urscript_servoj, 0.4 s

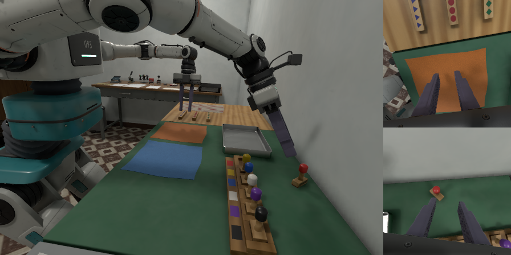R joints 106 19 -120 61 -94 64 71, 709 -224 897, 46 -22 -86, -43 -90 0, 46. L joints 97 57 -96 99 103 -83 -62, 461 257 868, -4 -19 -98, 97 -22 0, 32. Torso joints 284. Base. Camera 425 -647 1094, 7 94 -34, 100 -6 5
servoj([1.8466, 0.3253, -2.0896, 1.0701, -1.6456, 1.1211, 1.2417]) # right
rq_move(163) # right
servoj([1.6889, 0.9934, -1.6836, 1.7286, 1.8000, -1.4539, -1.0786]) # left
rq_move(192) # left
set_torso([0.284])
set_base([0.000, 0.000, 0.0000])

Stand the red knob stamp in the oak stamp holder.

servoj([1.7221, 0.3002, -2.0358, 0.8743, -1.6487, 0.9064, 0.8706]) # right
set_base([0.000, 0.000, 0.0001])
